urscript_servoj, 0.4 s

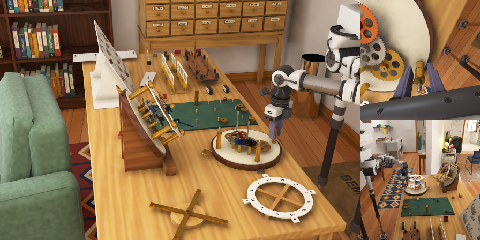R joints -95 92 92 140 90 87 7, 523 133 59, 0 0 -100, -79 -62 0, 28. Torso joints 608. Base. Camera 1077 1433 848, -14 -87 -48, -99 15 2
servoj([-1.6615, 1.6110, 1.6035, 2.4458, 1.5727, 1.5171, 0.1243])
rq_move(189)
set_torso([0.608])
set_base([0.000, 0.000, 0.0000])

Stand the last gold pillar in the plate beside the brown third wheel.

servoj([-1.6614, 1.6323, 1.5216, 2.4440, 1.4967, 1.5530, 0.1244])
set_torso([0.606])
set_base([0.000, 0.000, 0.0001])
